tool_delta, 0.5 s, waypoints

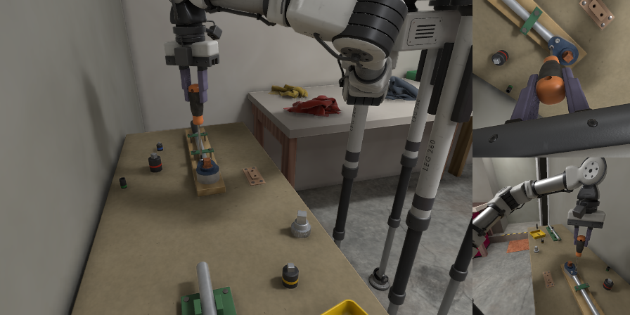R -101 173 690, 0 100 2, 92 1 -39, 29. Camera 392, -2 44 90, 100 4 0

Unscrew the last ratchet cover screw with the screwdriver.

R499499502502500373491
